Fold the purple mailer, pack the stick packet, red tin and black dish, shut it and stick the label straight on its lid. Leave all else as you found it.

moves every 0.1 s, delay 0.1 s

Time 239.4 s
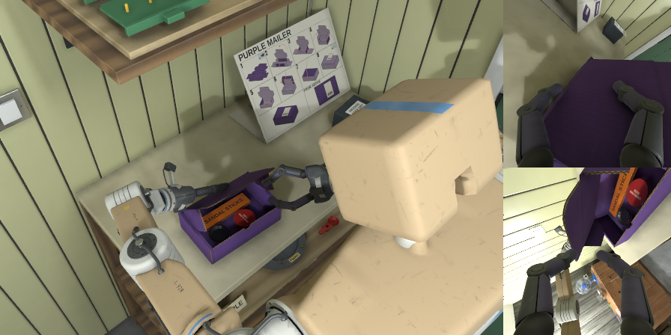C548 R510710423409539513531586460029t500477646i500522647e614672458 L472734446563547562575441469080t500549646i500453647e457677357

R487496488503501502500e481519494 L504504496t500499501
R488496489503501502500e484519493 L504503497
R490496491503500502500 L504502497499500500500
R492497493502500502500 L503501497t500498500
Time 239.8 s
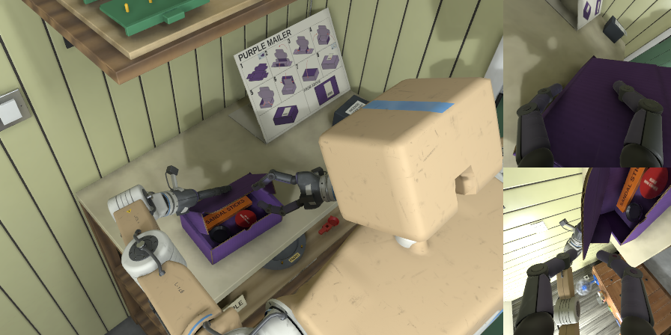C548 R504708419408536516529589464029t500477646i500522647e605679456 L473737446563547562574440470080t500549646i500453647e457679357

L502500497500499500500
R500499497
Lt500498500
hold
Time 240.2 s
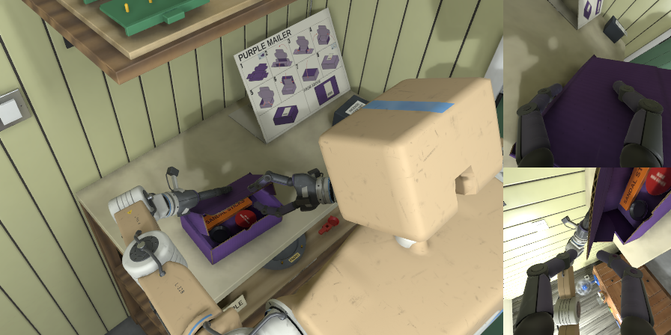C548 R502708418408535516528590465029t500477646i500522647e603683454 L474737446563547562574439471080t500549646i500453647e458679357

hold
R501499498
R498500498501500501500t500505500i500495500
R494503499503500502500
R491507500505501503500t500502500i500498500 Lt500498500
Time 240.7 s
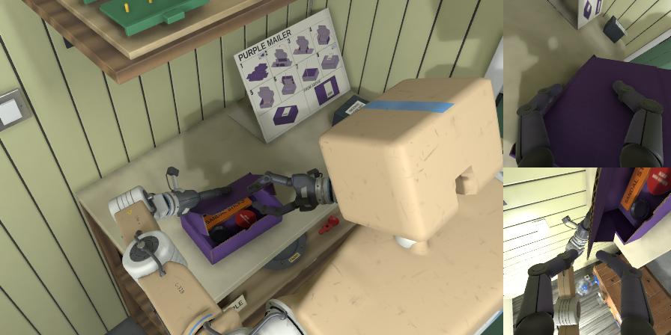C548 R501708418407534517527590466024t500480646i500520647e602683454 L474737446563547562574439471080t500549646i500453647e458679357

R489508501505501504500t500507498i500490497
R488508501505501504500t500501500i500499500 Lt500497500
R489508500505501504500t500506498i500491497
R492505499504501503500t500498501i500502501
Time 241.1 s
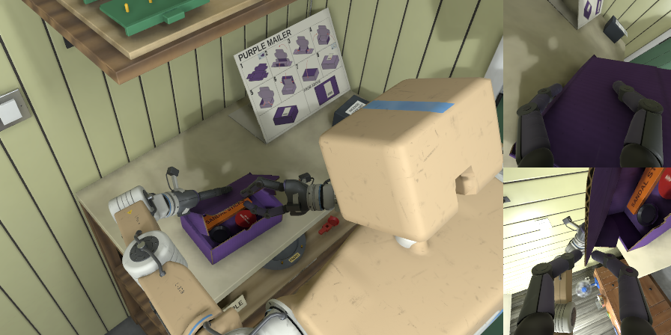C548 R496712419406528520522593472014t500484645i500514646e600691450 L474737446563547562574439471080t500549646i500453647e458679357

R497502499i500503501
hold
hold
hold
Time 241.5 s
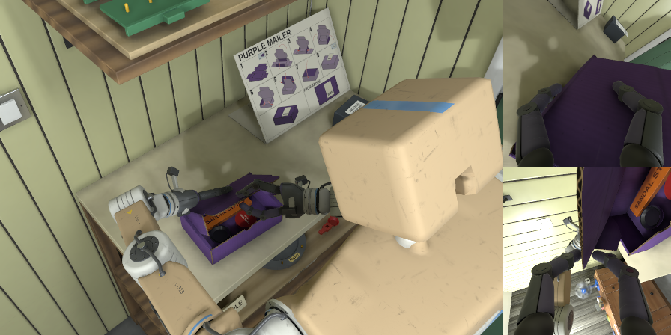C548 R495713419406526521520595474017t500483646i500516646e598695448 L474737446563547562574439471079t500548646i500453647e458679357

R501499498501500501500t500505500i500496500
R501499498502500502500
R501499498503500502500t500505500i500496500
R501499498503500502500t500505500i500496500
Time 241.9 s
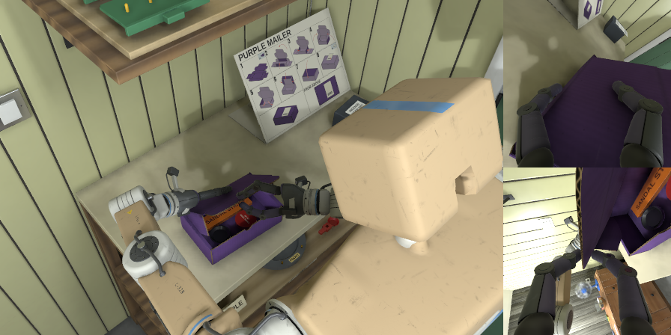C548 R495713419405524521519595476010t500487646i500513646e598696447 L474737446563547562574439471079t500548646i500453647e458679357

R501500498504500503500t500505500i500496500
R501500498505500504500t500500499i500495500
R501502497507500506500i500495500 Lt500499499
R502503497510500508500t500502500i500499500
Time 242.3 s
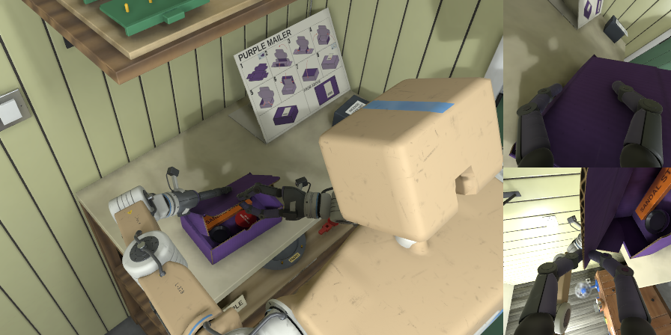C548 R495713419404518522514597482003t500489646i500509647e599699445 L474737445563547562574439471079t500548646i500453647e458679357

R503505497514501511500t500513495i500487493
R503508496516501513500t500523489i500475485
R503512496517501513500t500528483i500466476 Lt500500501
R503513497517500513500t500526484
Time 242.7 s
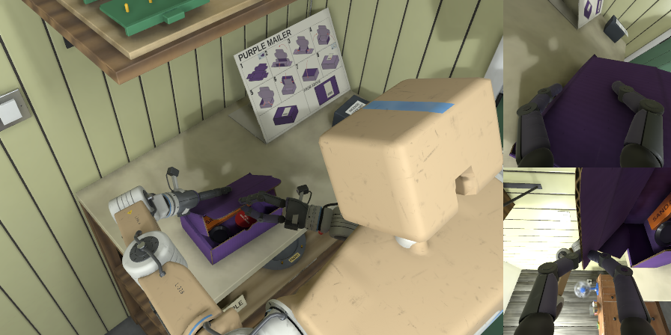C548 R495716418403498524499600501000t500491646i500508646e600706439 L474737445563547562574440471078t500547645i500453647e458679357

R502516498516500512500t500526484i500465476 Lt500501501
R501518499514500511500 Lt500501500
R500519499510500508500t500526485i500466477
R499520501506500505500 Lt500501500
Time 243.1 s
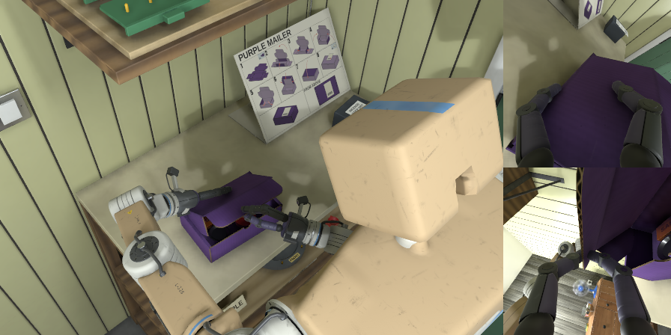C548 R496723417405478521482596522000t500492645i500507645e600713431 L474737446563547562574440471081t500548646i500451647e458679357

R496519505499501499500e500508490
R495516508494501494500 Li500504500
R496510507494501495500 Li500506500
Li500508501
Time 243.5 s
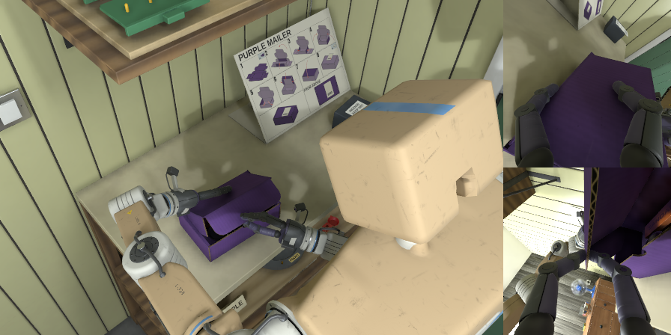C548 R495730419405479522484597521000t500493645i500506645e600716427 L473737446562547562575440470085t500549646i500447646e458679357

Li500509501
R499500502 Li500510501
Li500510500
Li500511500
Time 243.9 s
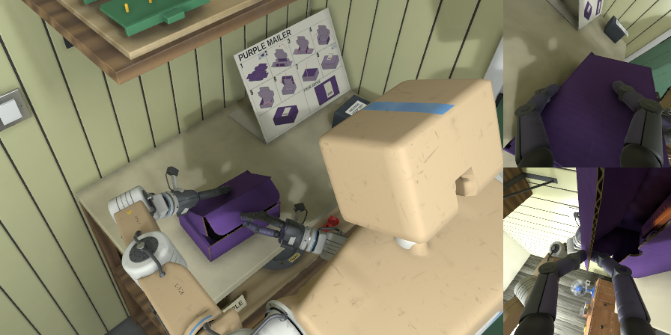C548 R495730419405480522484597520000t500494644i500506646e600716427 L473737446562547562575441470084t500548646i500448646e458679357

Li500511500
R499500502498500498500t500515492i500477486 Li500512500
R497504503495501496500t500504499i500494498 Li500512500
R496508505492501494500t500498500i500501500 Li500513500
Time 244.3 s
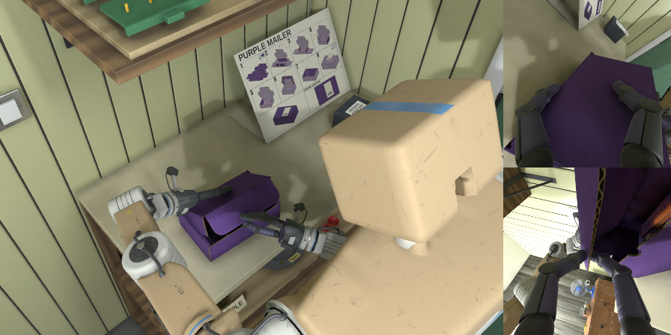C548 R495731419404481522485597518000t500493644i500507646e600716427 L473737446562547562575441470083t500549646i500449646e458679357

R496510506489501492500t500496500i500503500 Lt500498500i500511500
R496508506488501490500t500495500i500505499 Lt500490500i500518500
R496505505486501489500t500494500i500506499 Lt500483499i500527498
R497504505485501489500t500495501i500506500 Lt500487499i500525498
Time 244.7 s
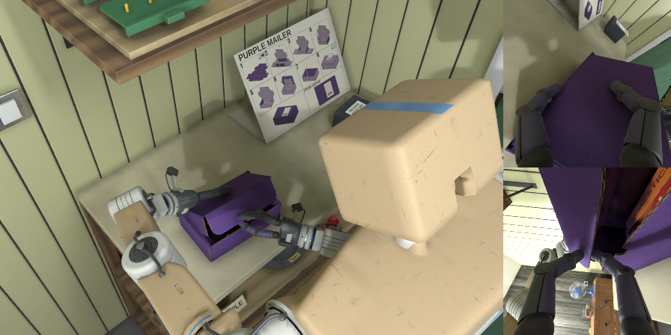C548 R493735421403496525497600504009t500486645i500512646e601715429 L473737446562547562575440470075t500543646i500452647e457679357

R497502505485500489500t500496501i500504500 Lt500489498i500524497
R497501505485500488500i500501500
R497501505486500488500t500505498i500495498 Lt500498500i500510499
R496501504486500489500t500512496i500489496 Lt500502501i500507499
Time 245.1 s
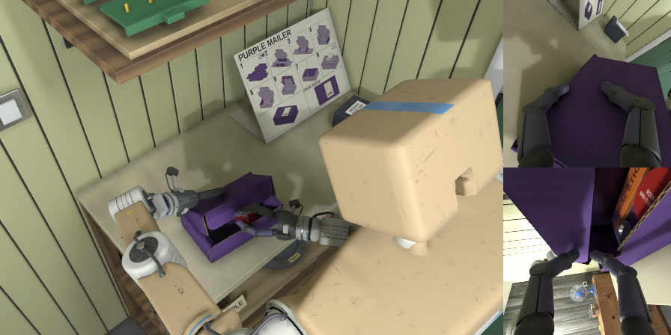C548 R492737423404516524512598483015t500480646i500512645e602711435 L473737446562547562575440471049t500530644i500464646e458680357

R497500504487500490500t500516494i500483492 Lt500504501i500505499
R497498504487500490500t500498502i500508503 Li500503500
R499497504488500490500t500492504 Lt500503501i500502500
R499497503491500492500
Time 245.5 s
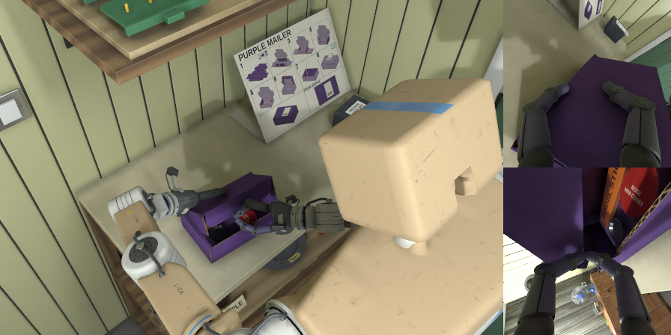C548 R490738424408533520525591466001t500490643i500508644e602705441 L473737446563547562574440471052t500532645i500464647e457680356

R500497501495500495500t500493503 Lt500503501i500501500
Ri500504502e497493505 Lt500503500
Rt500494503i500504502
R500498500500500500500t500494502i500504501 Lt500503500
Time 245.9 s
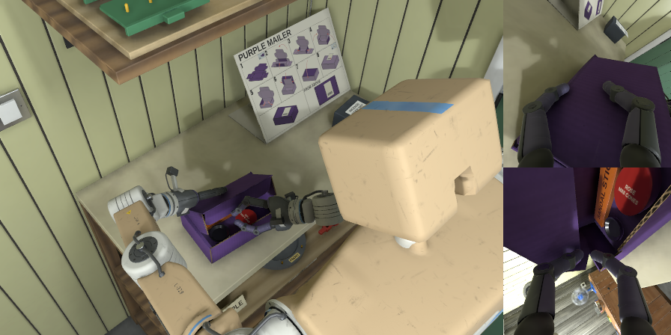C548 R490738425410539517530587460010t500486645i500513646e602701444 L473737446563547562574440471052t500533646i500464647e457679356

Rt500494502i500504501 Lt500515500i500490500
hold
Ri500505501
L504499497500502501500i500494500
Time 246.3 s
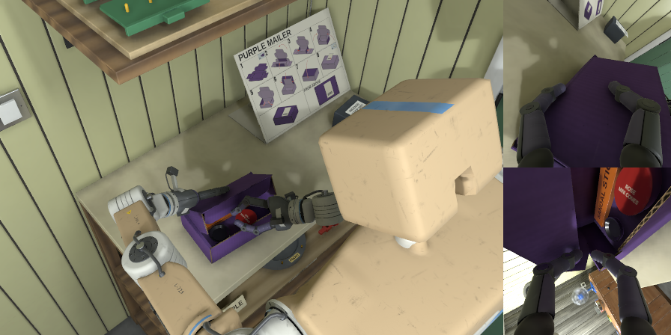C548 R490738425410539517530586460012t500485646i500514647e602700444 L473737446563547562574439471070t500543646i500457647e457679356

Ri500505501 L505499497t500506501i500495500
Rt500495501i500505501 L505499497501503501500t500506501i500496500
Ri500505501 L506499498501503501500
L506499498501503501500t500505500
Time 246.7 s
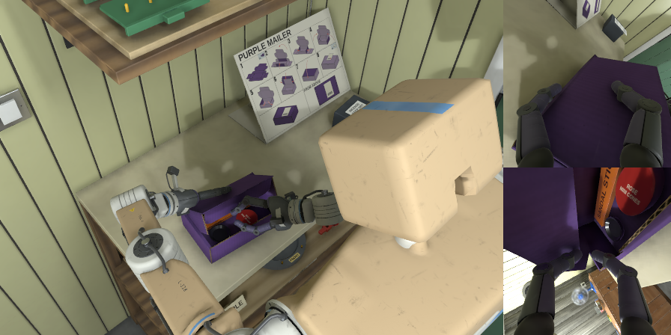C548 R490737425410540517530586460014t500484646i500514646e602700444 L474737446564547561573440469079t500547646i500451647e459679358

Lt500505500
L504500497t500505499
Ri500506501 L504499497500501501500t500505499
L504499497t500505499
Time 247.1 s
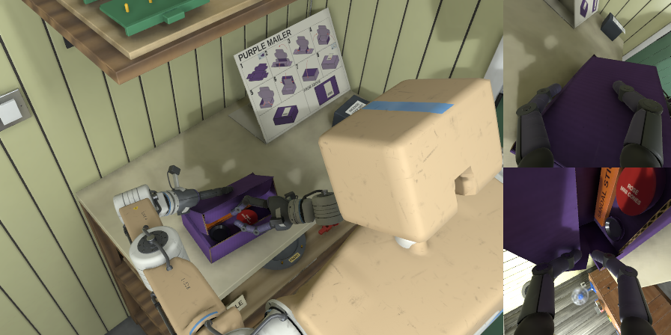C548 R490737425410540517530586460014t500484646i500514646e602700444 L475737446565547560573440467082t500549646i500451647e460679359

hold
R501499499500501500500 Lt500504500
R503498496500504498500 L504499497501501501500
R506497492499506496500 L505499497501502501500
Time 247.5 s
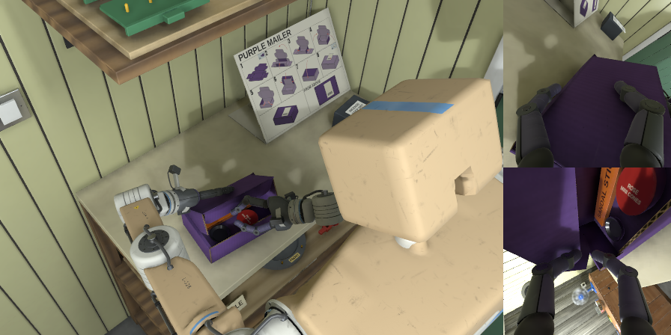C548 R490737425410540518530586459015t500483646i500515646e602700444 L475737446565547559573440467084t500552646i500451647e460678359

R507496489498507496500t500497502 L505499497501502501500
R506496490497506496500i500502501 L505499496502502502500t500501500
R504498493496504495500t500498501i500497500 L505500495503503503500
R502501496495502495500t500499500i500496499 L504502495504503504500t500499500
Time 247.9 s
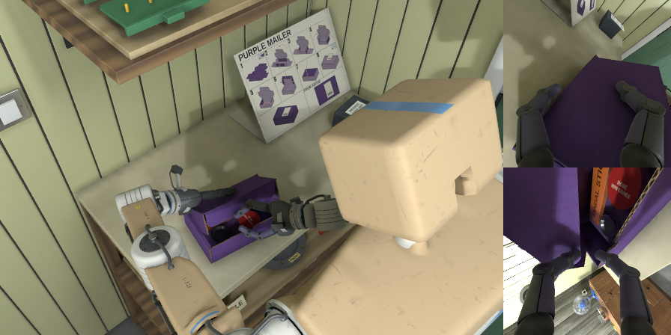C548 R493737421415546523532583454020t500482647i500520648e600703442 L476737446566547559573442464086t500553646i500451647e460679359

R501503498494500496500 L503503495505504505500
R502505498493500495500 L502504495506504506500t500498500
R503506498492500494500i500499500 L501504494506504506500
R503507498492500494500 L501504494506504506500t500497501
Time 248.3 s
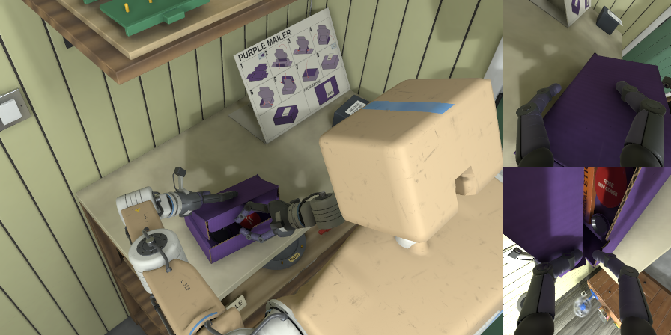C548 R493739420418554519537576446014t500485646i500516647e600702443 L477739445566547559574449456086t500553646i500451647e459680358

R502507498492500495500 L501504494506504505500t500496501
R503507498493500495500 L500505494505504505500
R503505498495500496500i500506502 L500506494505504506500t500496500
R503502498497501497500 L499507494505504506500
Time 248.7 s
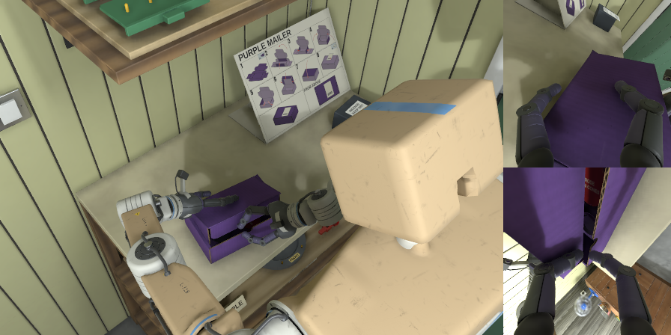C548 R495742418422561513542567439010t500486646i500512646e600702442 L477740444566546559575457450084t500551646i500451647e458681357

R504498495497501498500t500495501i500502501 L500507494505504506500
R506496493497500498500t500494501 L500505494505504506500t500498500
R507493490498500498500i500499500 L500504494505504505500
R507490490498500498500 L500504495505504505500
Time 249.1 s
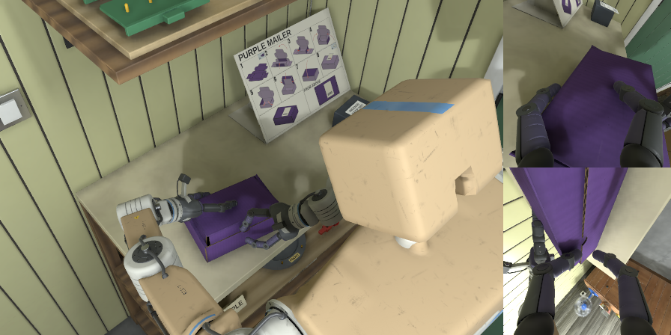C548 R497742416424564511543563436016t500483646i500516647e599703442 L477742443566547559575466443083t500550646i500450647e457682355

R504487493497500497500t500501500 L501503496505504505500
R501485497496499497500t500503500 L500503496505503505500t500499500
R498484500496499497500t500503499 L500502495504502504500
R497486504495500496500 L500501496503502503500
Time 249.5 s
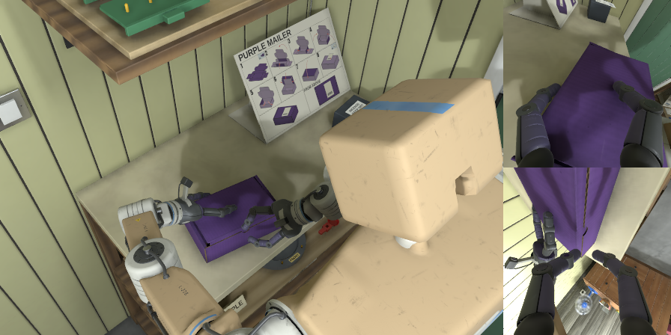C548 R498737414426566508546559434016t500483647i500515647e596701443 L476744443566547559574474438083t500550646i500450647e458683355

R494490508494500495500 L500501496
R494494510494500495500 L500500497502501502500
R496496506496500496500 L501500497t500500499
hold
